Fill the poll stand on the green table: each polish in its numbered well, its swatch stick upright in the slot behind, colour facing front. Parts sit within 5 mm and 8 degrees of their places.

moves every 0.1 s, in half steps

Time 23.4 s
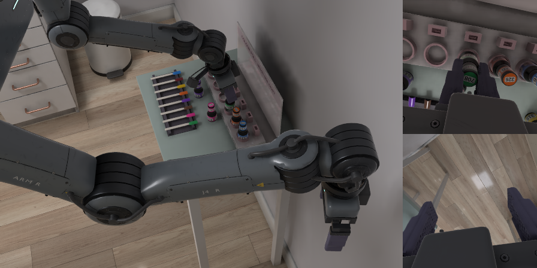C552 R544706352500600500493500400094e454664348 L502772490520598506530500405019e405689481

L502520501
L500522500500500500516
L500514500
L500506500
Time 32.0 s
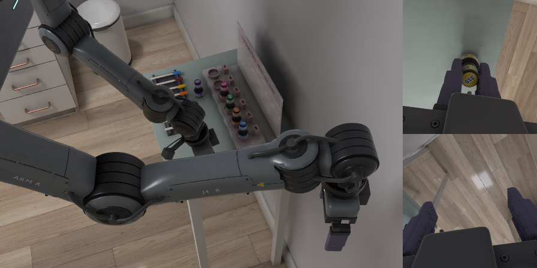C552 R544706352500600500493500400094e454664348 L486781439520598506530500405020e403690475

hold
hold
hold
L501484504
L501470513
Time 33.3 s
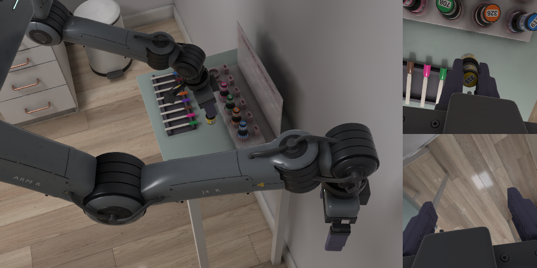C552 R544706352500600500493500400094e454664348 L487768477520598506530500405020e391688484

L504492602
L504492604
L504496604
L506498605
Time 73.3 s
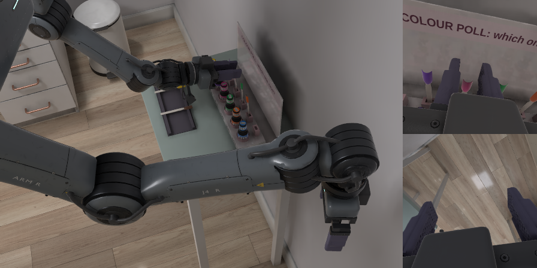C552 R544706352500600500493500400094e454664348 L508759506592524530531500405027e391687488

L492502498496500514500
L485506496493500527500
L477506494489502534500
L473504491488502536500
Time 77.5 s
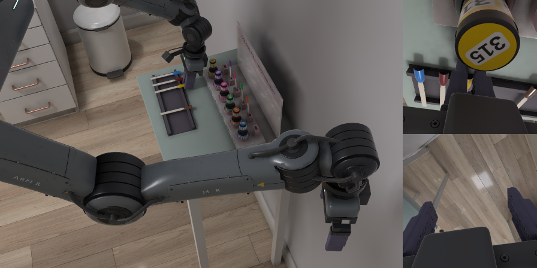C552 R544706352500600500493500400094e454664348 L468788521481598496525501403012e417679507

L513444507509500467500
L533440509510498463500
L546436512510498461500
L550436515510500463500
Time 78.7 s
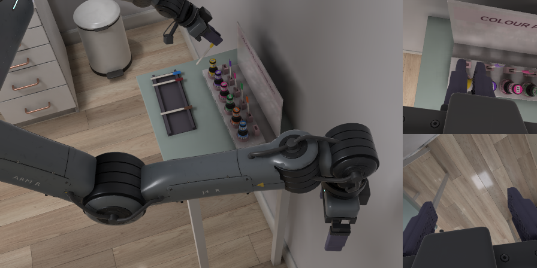C552 R544706352500600500493500400094e454664348 L495749530559579518528501404012e379673514

L546466514512498464500
L542476513510500463500
L532494511510500461500
L517512505512498462500
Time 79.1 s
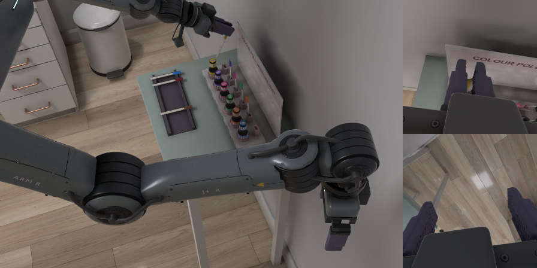C552 R544706352500600500493500400094e454664348 L505744533578558524529501404012e379676509

L499528498512498464500
L485534496510500463500
L475530493509500465500
L473522491510498470500
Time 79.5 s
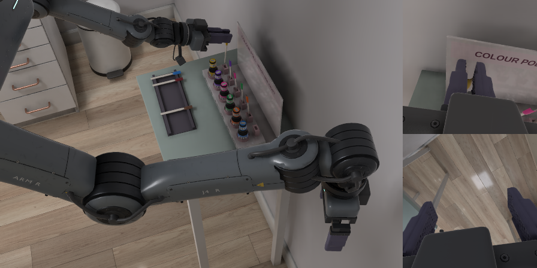C552 R544706352500600500493500400094e454664348 L502751533590532528530501404012e380681500

L483512494507498481500
hold
hold
hold
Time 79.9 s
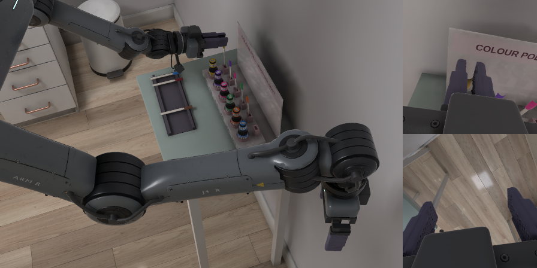C552 R544706352500600500493500400094e454664348 L500752532592524530530501405012e381683496

L501506498
L502512499
L502522499
L500526500
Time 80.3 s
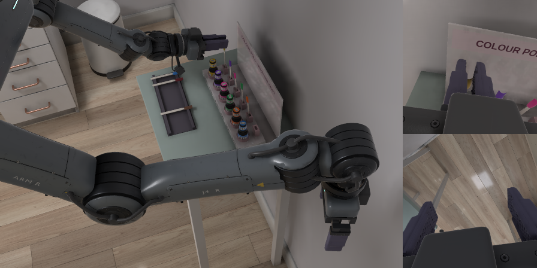C552 R544706352500600500493500400094e454664348 L500755532592524530530501405012e384683495

L500524500
L500520500498502499515
hold
L500504500499500502500
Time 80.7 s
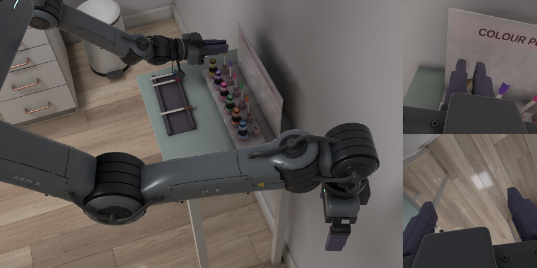C552 R544706352500600500493500400094e454664348 L500759532593524529530500404012e387684495

L500500500
hold
hold
hold
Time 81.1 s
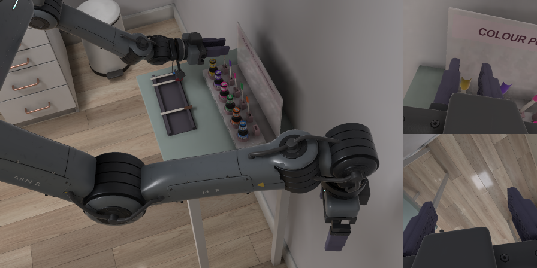C552 R544706352500600500493500400094e454664348 L500759532593524529530500405027e387684495

hold
hold
hold
L494504498496500514500
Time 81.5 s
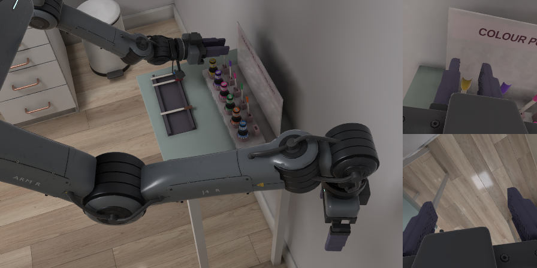C552 R544706352500600500493500400094e454664348 L500759532593524529530500405027e387684495

L486506496493500527500
L479504494489502532500
L475506492489502534500
L474510495490500537500
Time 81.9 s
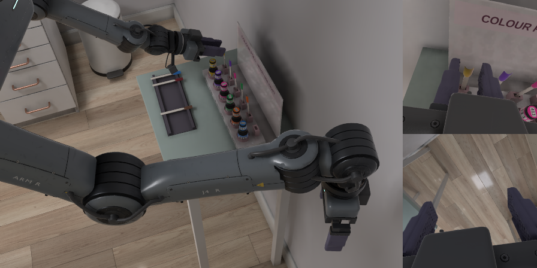C552 R544706352500600500493500400094e454664348 L496760530584547526529501404027e379680501

L474514497490500537494e486478540
L470518503488502536500e493478542
L465522507488502536500
L461526508488502536500
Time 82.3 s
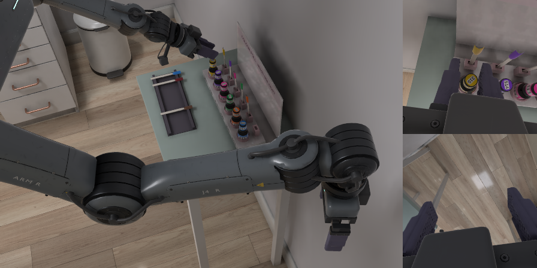C552 R544706352500600500493500400094e454664348 L489764531568570521528501404027e377676509

L458528512490500539500
L453530513490500539500
L453532513488502536500
L451532512488502536500
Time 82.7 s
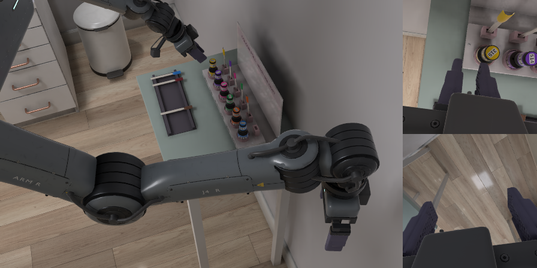C552 R544706352500600500493500400094e454664348 L479771533545588514527501404021e380673514

L455530513488500536500
L458532512488500538500
L458532510490502539500
L463530507490502537500
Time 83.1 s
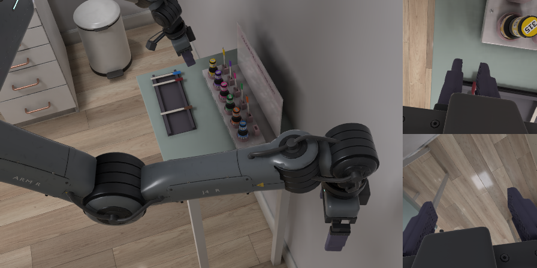C552 R544706352500600500493500400094e454664348 L469778536519598506526501403021e389674517

L469528506488500536500
L478524505488500536500
L484522500490502537500
L488516497491502535500
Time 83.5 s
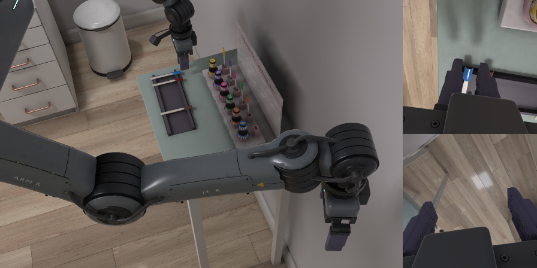C552 R544706352500600500493500400094e454664348 L464784537492600499525501403021e408675517

L492510498490500529500
L496504499495500519500
L497502497
L499502498499500502500
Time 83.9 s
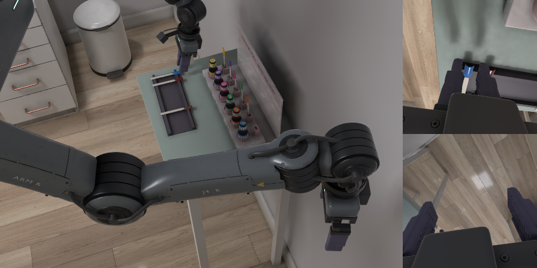C552 R544706352500600500493500400094e454664348 L463785537477597495525500403021e421673515

hold
hold
hold
L502512501
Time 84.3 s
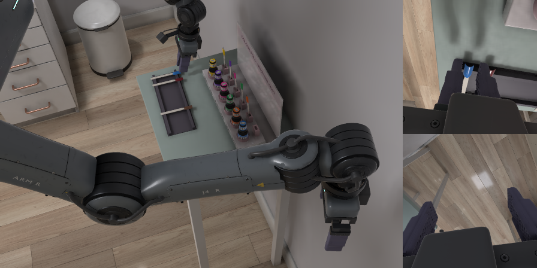C552 R544706352500600500493500400094e454664348 L463785537477597494525500403021e422673515

L502522501
L502524499
L500520500
L499512502
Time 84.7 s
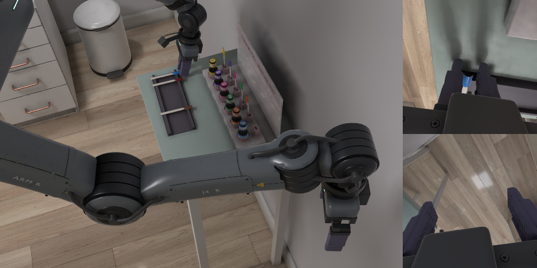C552 R544706352500600500493500400094e454664348 L463790537477597494525500403021e427673513

L500506500
L500502500
hold
L500500500500500500489
hold
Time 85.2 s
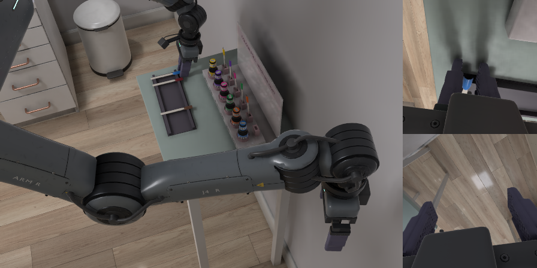C552 R544706352500600500493500400094e454664348 L463790537477597494525500403021e428672513

hold
hold
hold
hold
L504480499502498492497
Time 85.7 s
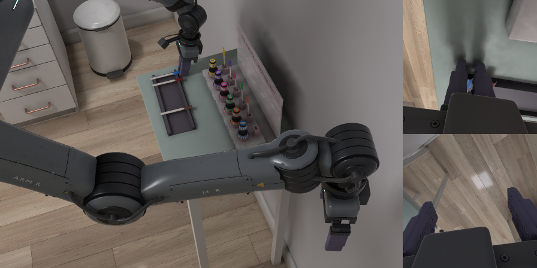C552 R544706352500600500493500400094e454664348 L463790537477597494525500403012e428672512

L512458495504500485500
L521446483508500477500
L542440465510500470500
L554438450509500465500
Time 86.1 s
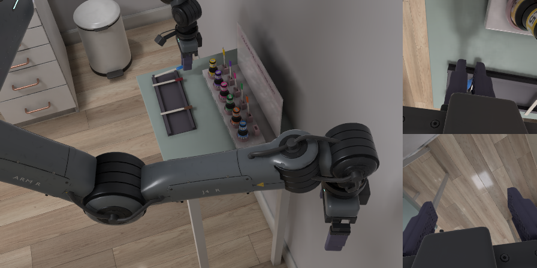C552 R544706352500600500493500400094e454664348 L468779533493600500525502403012e407675516

L565436442509500465500
L570438438509498465500
L570440438510498463500
L564444436510500463500
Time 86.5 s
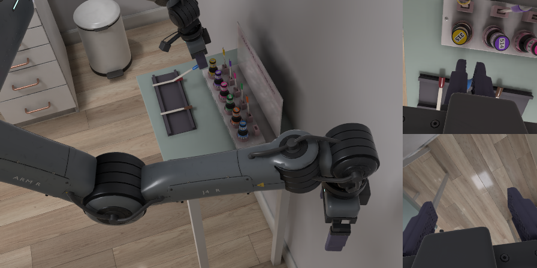C552 R544706352500600500493500400094e454664348 L483766520520598507527502404012e394676515

L563446434510500463500
L563450434510500463500
L560452435512500464500
L558454435512498464500
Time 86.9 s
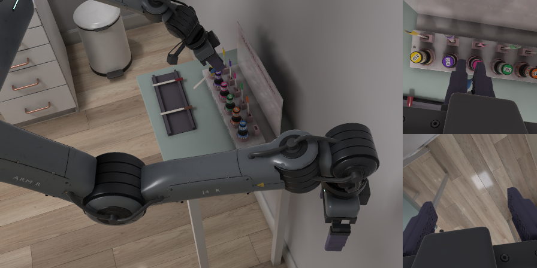C552 R544706352500600500493500400094e454664348 L496754505546588515527502404012e389675515

L556458434510498463500
L556460434510500461500
L554464436512500462500
L552470435512498464500
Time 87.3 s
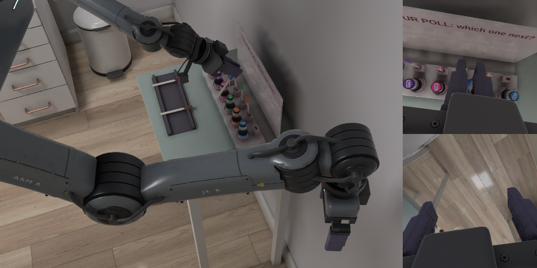C552 R544706352500600500493500400094e454664348 L509746490568571521528502404012e394677512

L551476433512498464500
L551486433512498464500
L548498434510498463500
L536518441510498463500
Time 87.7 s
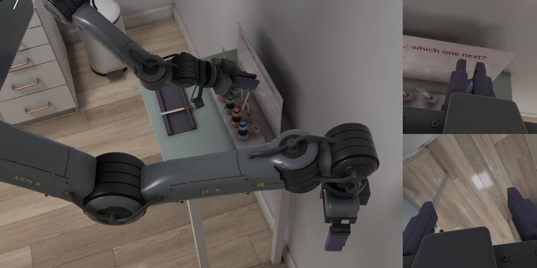C552 R544706352500600500493500400094e454664348 L520743475584548526529501404012e403685497

L516538453512498464500
L500544469510500470500
L489536485506500479500
L490522497503500488500
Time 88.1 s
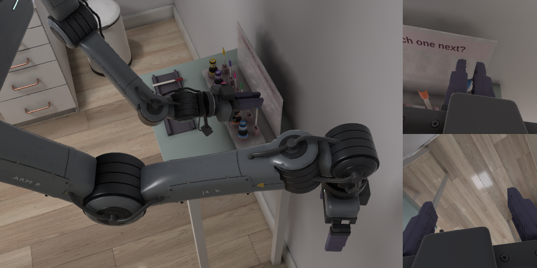C552 R544706352500600500493500400094e454664348 L521751468592526530530501405012e408689481

hold
hold
L499506502
L499514502
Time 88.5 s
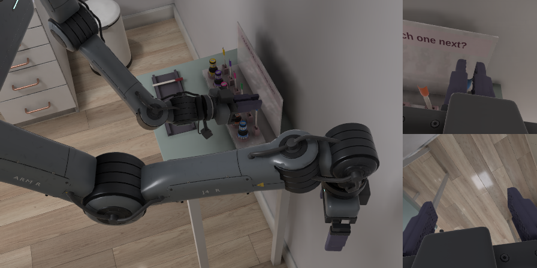C552 R544706352500600500493500400094e454664348 L520752468593524530530501405012e408689479

L500522500
L500528500
L500524500
L500518500500500500515
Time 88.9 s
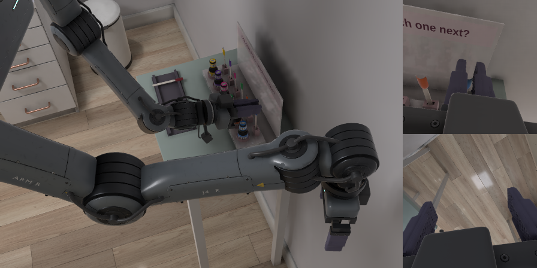C552 R544706352500600500493500400094e454664348 L520757468593524529530501405012e411689475

L500512500
hold
hold
hold
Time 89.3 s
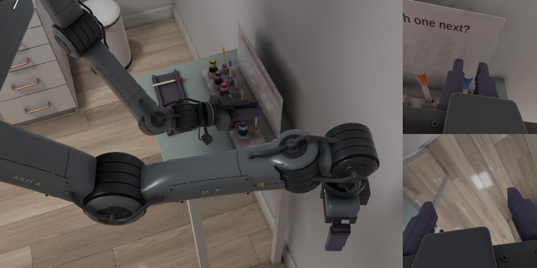C552 R544706352500600500493500400094e454664348 L520759468593524530530501405026e412689474

hold
hold
hold
L488500497498500508500
L475500493494500515500
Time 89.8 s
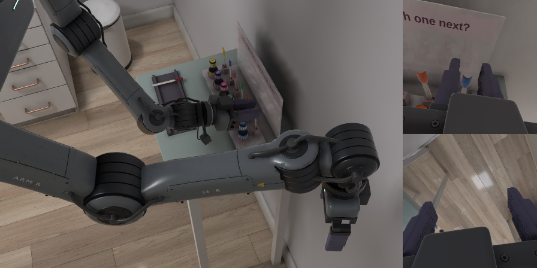C552 R544706352500600500493500400094e454664348 L519759467591528529530501405027e410689475

L464502497492500525500e462496552
L457500499489500532540e457492563
L446494509489500534540e447488567
L432490515489500534540e443484568
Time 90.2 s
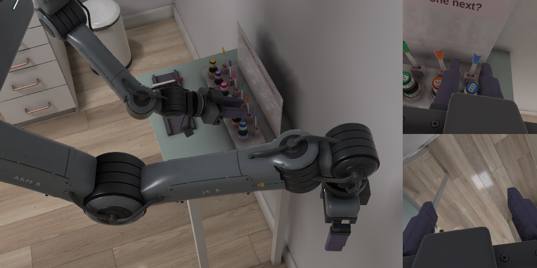C552 R544706352500600500493500400094e454664348 L508758468582551526530501405029e400688488

L424486522489500534540e443478568
L422484523489500534540e444472564
L420484522487500534540e448468559
L423486519487500534529e452466556
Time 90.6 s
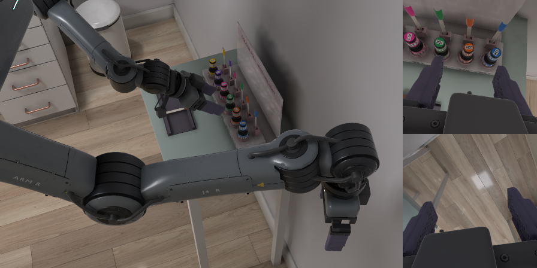C552 R544706352500600500493500400094e454664348 L490755473565573520530500405068e387682502

L429488517489500534500
L441490513489498532500
L455492505491498527500
L469494500493500519500
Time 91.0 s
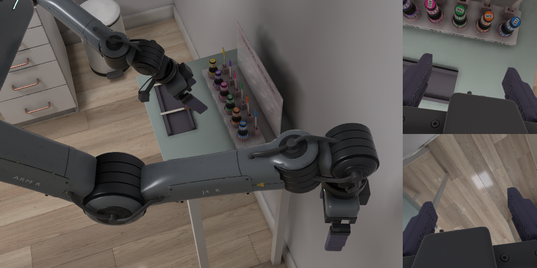C552 R544706352500600500493500400094e454664348 L478753475547587515530500405094e379676509

L484498498
L496500501499500504500
hold
hold
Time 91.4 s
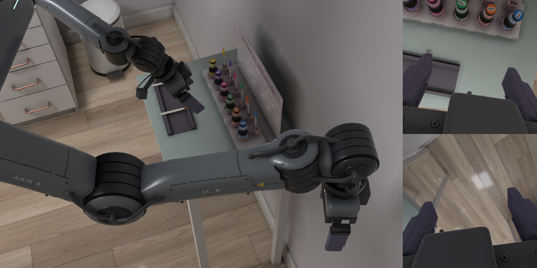C552 R544706352500600500493500400094e454664348 L477752475545588514530500405094e378676509

hold
hold
hold
hold
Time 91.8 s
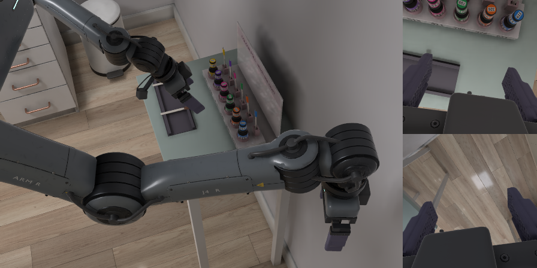C552 R544706352500600500493500400094e454664348 L477752475545588514530500405094e378676509

hold
hold
hold
hold
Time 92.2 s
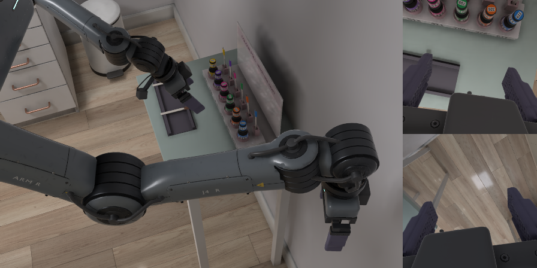C552 R544706352500600500493500400094e454664348 L477752475545588514530500405094e378676509

done
